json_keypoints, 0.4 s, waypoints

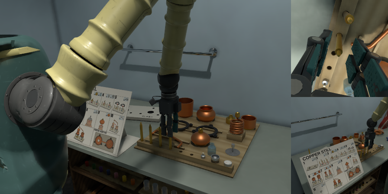R 563 -255 885, -1 0 -100, 100 6 -1, 36. Camera -267 -781 1397, 74 58 -34, 60 -80 -6
{"arm": {"points": [563.3, -254.8, 1005.4, 534.6, -256.2, 885.6, 590.5, -253.0, 885.2]}}

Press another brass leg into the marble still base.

{"arm": {"points": [562.5, -255.3, 983.1, 534.0, -256.7, 863.2, 589.9, -253.5, 862.9]}}
